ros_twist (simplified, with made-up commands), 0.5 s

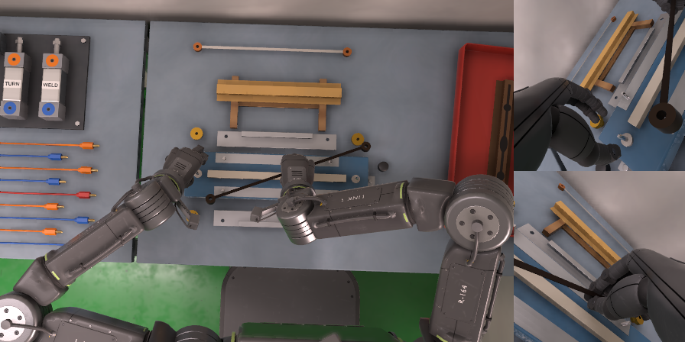R 421 51 99, 0 0 -100, 100 1 0, 0, tips 13 37 104, 21 42 105, 5 42 104, -9 36 47, -18 35 43. L 421 246 99, 0 0 -100, -90 43 0, 36, tips 13 -15 105, 20 -63 106, 6 -63 105, -8 -34 56, -18 -33 50. Base. Camera 300 108 1240, 11 1 -99, 3 -100 0

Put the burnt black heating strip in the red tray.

right_twist: {linear: {x: 0.046, y: -0.218, z: 0.008}, angular: {x: 0.00, y: 0.00, z: 0.59}}
right_gripper: {position: 0.000}
right_thumb: {thumb_x: 0.000, thumb_y: 0.000, thumb_z: 0.000}
right_index: {index_x: 0.000, index_y: 0.000, index_z: 0.000}
right_middle: {middle_x: 0.000, middle_y: 0.000, middle_z: 0.000}
right_ring: {ring_x: 0.000, ring_y: 0.000, ring_z: 0.000}
right_little: {little_x: 0.000, little_y: 0.000, little_z: 0.000}
left_twist: {linear: {x: 0.000, y: -0.001, z: 0.001}, angular: {x: 0.00, y: 0.00, z: 0.00}}
left_gripper: {position: 0.034}
left_thumb: {thumb_x: 0.000, thumb_y: 0.000, thumb_z: 0.000}
left_index: {index_x: 0.000, index_y: 0.000, index_z: 0.000}
left_middle: {middle_x: 0.000, middle_y: 0.000, middle_z: 0.000}
left_ring: {ring_x: 0.000, ring_y: 0.000, ring_z: 0.000}
left_little: {little_x: 0.000, little_y: 0.000, little_z: 0.000}
cmd_vel: {linear: {x: 0.000, y: 0.000}, angular: {z: 0.000}}
